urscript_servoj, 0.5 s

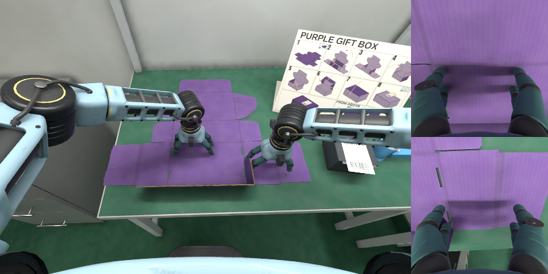R joints 82 50 -114 109 -106 65 -26, 406 -206 44, 0 -2 -100, -1 -100 2, 112, tips 18 -66 131, 19 66 131, -19 66 131, -19 -63 132. L joints 80 13 -116 74 -92 60 -26, 480 43 15, 1 0 -100, 0 -100 0, 112, tips 19 66 131, 19 -66 131, -19 -66 131, -19 66 131. Torso joints 755. Base. Head 0 57. Camera 122 -2 642, 54 0 -84, 0 -100 0
servoj([1.4330, 0.8783, -1.9851, 1.9085, -1.8571, 1.1352, -0.4456]) # right
rq_move(0) # right
set_thumb([0.018, -0.066, 0.131]) # right
set_index([0.019, 0.066, 0.131]) # right
set_middle([-0.019, 0.066, 0.131]) # right
set_ring([-0.019, -0.063, 0.132]) # right
servoj([1.4011, 0.2199, -2.0182, 1.2940, -1.6139, 1.0557, -0.4464]) # left
rq_move(0) # left
set_thumb([0.019, 0.066, 0.131]) # left
set_index([0.019, -0.066, 0.131]) # left
set_middle([-0.019, -0.066, 0.131]) # left
set_ring([-0.019, 0.066, 0.131]) # left
set_torso([0.755])
set_base([0.000, 0.000, 0.0000])
set_head([0.0016, 0.9958])

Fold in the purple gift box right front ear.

servoj([1.4495, 0.6515, -1.9973, 1.8166, -1.8212, 1.1316, -0.8159]) # right
set_thumb([0.019, -0.066, 0.131]) # right
set_ring([-0.019, -0.069, 0.130]) # right
servoj([1.3952, 0.2178, -2.0199, 1.2872, -1.6155, 1.0500, -0.4507]) # left
rq_move(24) # left
set_thumb([0.018, 0.066, 0.131]) # left
set_index([0.019, -0.063, 0.132]) # left
set_middle([-0.019, -0.063, 0.132]) # left
set_ring([-0.019, 0.064, 0.132]) # left
set_torso([0.754])
set_base([0.000, 0.000, 0.0001])
